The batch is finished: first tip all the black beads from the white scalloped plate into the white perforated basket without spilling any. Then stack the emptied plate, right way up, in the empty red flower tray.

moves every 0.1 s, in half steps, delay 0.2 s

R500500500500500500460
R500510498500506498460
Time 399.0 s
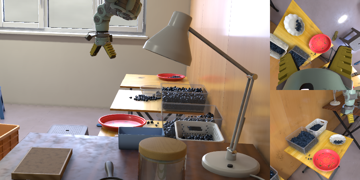C512 R459556725504600503422502563087e489498700

R501528494499514494460e486524499
R501546488497522490460e480536500
R502556484497528486460
R502558482498530482460
R500558482502532482464
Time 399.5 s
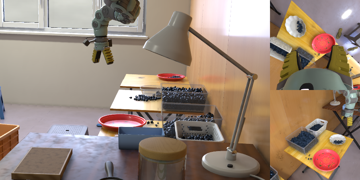C512 R460563724511599500431507572068e487502700

R500558480504532482500
R501556476506530483500
R499548474512528483500
R499542474516528484500
R501538472518528484500
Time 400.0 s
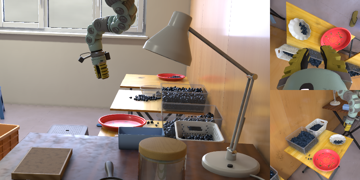C512 R461579719528596499456514589030e479514700

R497530472522526486500
R497524470525524491500
R499518470527522491500e481520450
R499510468529522493500
R495504467531520495500
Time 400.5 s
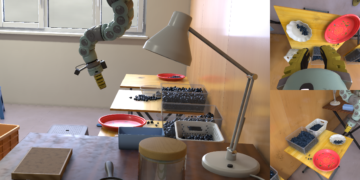C512 R461588711541591510479499598030e472521692

R499500468532518497500
R500496464532518499500
R502490460532518501500
R502486460532518503500
R504482458532518505500
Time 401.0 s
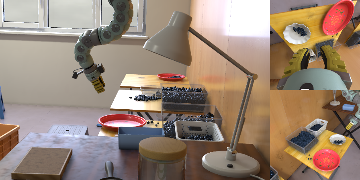C512 R461588701546584528496471595030e470524678

R507480454531518507500
R509476451531518509500
R511472449529518511500e507474436
R514470445527520513500e507466434
R517466437527520515500
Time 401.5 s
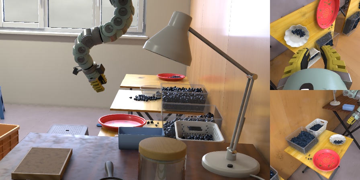C512 R462582689546577544514444582030e471521663

R521462434524520517500
R525462430520520518500e524458462
R525464438516520516500
R520470448513518513500
R512482467507512511500
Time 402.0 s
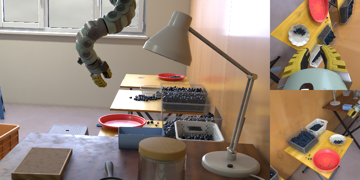C512 R468572671542574552538433564030e476510649

R505494486
hold
R498500500
hold
hold
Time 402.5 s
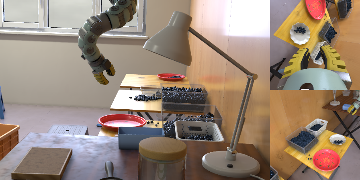C512 R470569665541574553546433558030e478504645

hold
R500506500e500506500
R500514500e500516500
R500522500e500524500
R500530500e500532500
R500538500e500540500
R500546500e498546500
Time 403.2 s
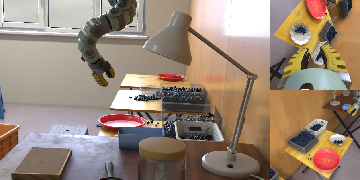C512 R470572665542574552546433558030e478507645

R500554500e496550502
R500548500e498546502
R498540500e500540500
R500542500e500542500
R500540500e500540500
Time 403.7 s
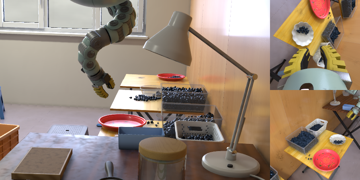C512 R470585665542574553546433558030e478519645

R500540500e500540500
R500538500e500540500
R500538500e500538500
R500540500e500540500
R500540500e500540500
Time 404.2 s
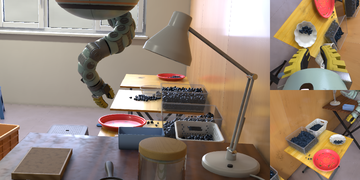C512 R470596665542574552546433558030e478531645

R500538500e500538500
R500538500e500538500
R500538500e500538500
R500536498e500538500
R500538500e500538500
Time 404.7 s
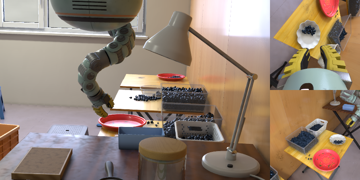C512 R470607665542574552546433558030e478541645

R500540500e500538500
R500536500e500538500
R500536500e500538500
R500538500e500538500
R500538500e500538500
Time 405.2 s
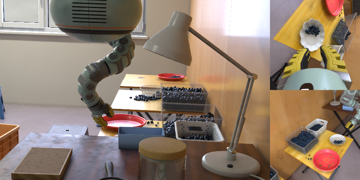C512 R470617665542574552546433558030e478552645

R500538500e500538500
R500538500e500538498
R500540500e500540498
R498540500e500542500
R500536500e502540500
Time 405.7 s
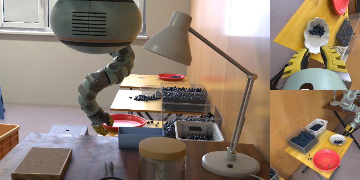C512 R470627665542574552546433558030e478562645

R500530500e502532498
R500520500e500524500
R500510500
hold
hold
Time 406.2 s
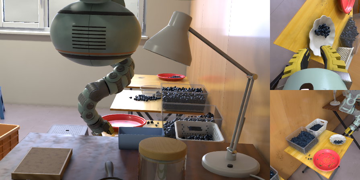C512 R470636665542574552546433558030e478571645

hold
hold
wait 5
R510512503491500505500
R519524506483498512500
R527532511478498518500e550492537
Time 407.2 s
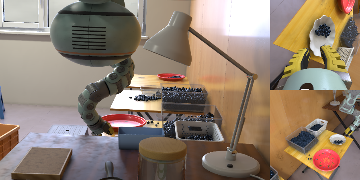C512 R470637665541575552547434559030e478572645

R523536510474498521500e553492546
R513536513473498523500e546494543
R509534511478498520500e535496530
R507530511484498514500
R505528509491500507470
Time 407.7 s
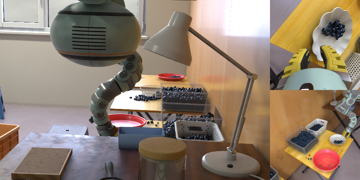C512 R475646668526590534555457572030e489570654

R503524506
R503520506500500502500
R504512502
hold
R505506507
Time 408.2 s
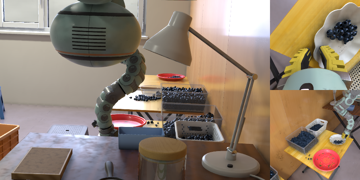C512 R476652669521594527557466575021e493573658

hold
hold
hold
hold
hold
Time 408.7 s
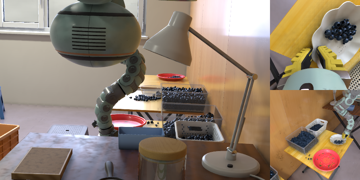C512 R476652669521593529558464574009e493573658

hold
hold
R504502504505496492500
R506500505511496487500
R506496503518498484500
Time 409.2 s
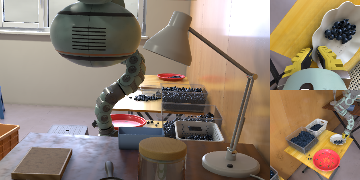C512 R476652669522593530557463573008e493573657

R504494502522500480500
R500492500524500478500
R498492498527500477500
R498492500529500477500
R498494500531500477500
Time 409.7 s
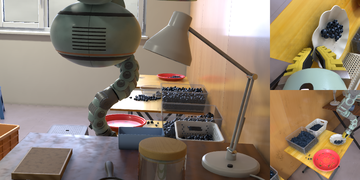C512 R477650670536580548548439564003e486578653

R498494500529500477500
R496494500528500479500
R498492500526500481500
R498488498524500480500
R496478502520504484500
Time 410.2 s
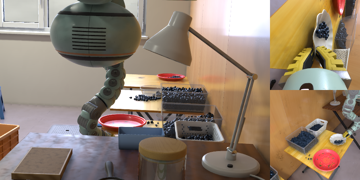C512 R477649670550554567532416543002e471586648

R493464507511512491500
R497452510507516495500
R496446516507520495500
R486450517504528496500
R482454522502534498500
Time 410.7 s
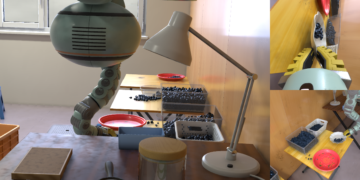C512 R476640672561541568527409530002e463586646

R485456527502536498500
R489460527502536498500
R493464525500536498500
R495466526500536498500
R497466528502536500500
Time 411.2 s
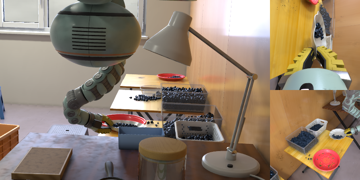C512 R472628677580540545534408519002e457579644

R501464528502536500500
R507460531500536498500
R523454533500536498500e462484532
R549448535500534498500e481484532
R567452533500532498500e494494536
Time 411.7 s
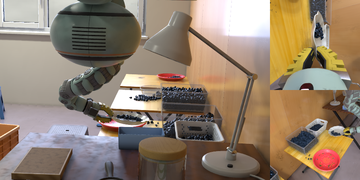C512 R472618685591540514539408506002e445575650

R573470534500528498500e500512542
R571486536502526498500e501528552
R571494536502526498500
R573500536500526500500
R576504538500526500500
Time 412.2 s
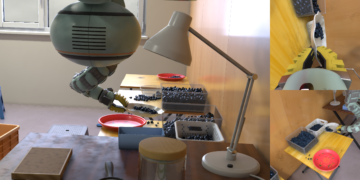C512 R490609695591539487539408494002e442576662

R578508538502526500500
R579508536502526498500
R579508536500526498500
R581508535500526500500e548512596
R573508530500524500500e537504588
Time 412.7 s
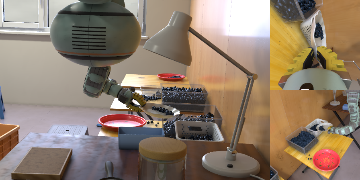C512 R511610704584539463536408485002e452587684

R560506524500518498500e533498572
R537504514500510498500e522498543
hold
hold
hold
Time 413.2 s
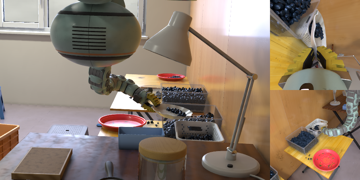C512 R526612710577539449533408479002e462588704

R502500502
R502500502
hold
R500500502
R502500502
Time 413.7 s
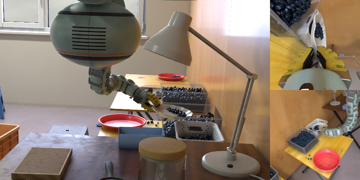C512 R526612710577539450533408479002e462588704

hold
hold
hold
R504490500508502505500e495490506
R508482499515504510500e493480511
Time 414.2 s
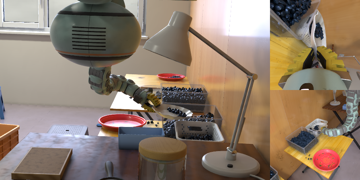C512 R526612710577539450533408479002e462588705

R513478495521506514500e499476512
R515476494524506517500e507476513
R517472494524506519500
R519472494524506519500
R521472494522506516500e524470525
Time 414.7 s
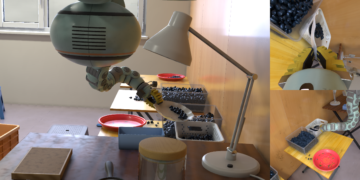C512 R529607709568557455543418461002e462583707

R521474492520506516500e521464532
R519476492519506514500e524462535
R519478492517506514500e529462533
R519480490515506514500e535460534
R521478490516508516500e543458533
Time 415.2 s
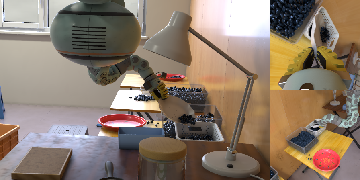C512 R534600707555576465552436444002e468574714

R523478490516508516500e549456527
R525480489516508516500e552454522
R525480491517506514500e557454516
R523482488514508516500e557456510
R525482489514508516500e560456504
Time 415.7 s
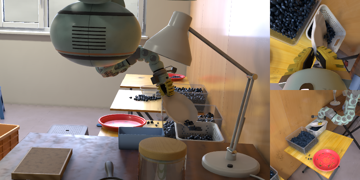C512 R541595705540588474556454431002e480562722

R527482489516508516500
R529484489516508516500
R532486487514508518500
R532488487514508518500
R532488487516508518500
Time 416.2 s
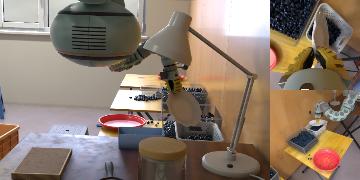C512 R548591701523596485556474421002e497552722

R528492487514508516500
R523492488511506513500
R515494494
R504496496
R498500500500500500500
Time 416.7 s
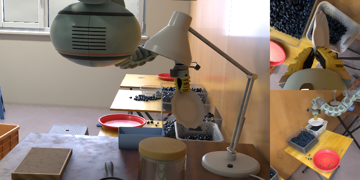C512 R555588698507600495552492415002e513546713

hold
hold
hold
hold
hold
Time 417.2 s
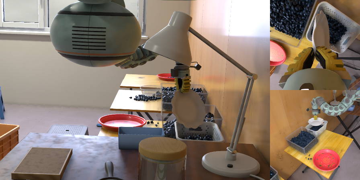C512 R555588698507600495552492415002e514545712

hold
hold
hold
hold
hold
